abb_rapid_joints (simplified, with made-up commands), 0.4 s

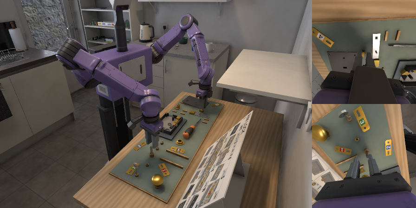R joints 142 31 24 103 -30 -66 -36, 506 -246 97, 0 1 -100, -100 6 0, 27. L joints 142 23 18 111 -30 -51 47, 474 225 51, 0 0 -100, -2 -100 0, 15. Torso joints 735. Base. Camera 983 -720 679, -59 63 -50, 74 67 -3
T_ROB_R: MoveAbsJ [141.5,31.2,23.7,103.1,-29.6,-66.2,-36.1], v10, fine, tool0;
T_ROB_R: g_MoveTo 27.2;
T_ROB_L: MoveAbsJ [141.7,23.0,17.7,110.5,-30.1,-51.3,47.1], v10, fine, tool0;
T_ROB_L: g_MoveTo 14.9;
Set_torso [735.1];
Set_base [0.0,0.0,0.0];

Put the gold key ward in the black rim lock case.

T_ROB_R: MoveAbsJ [134.0,37.8,24.4,98.8,-37.5,-65.6,-53.9], v150, fine, tool0;
T_ROB_L: MoveAbsJ [141.7,23.0,17.6,110.6,-30.2,-51.2,47.1], v10, fine, tool0;
Set_base [0.1,0.0,0.0];
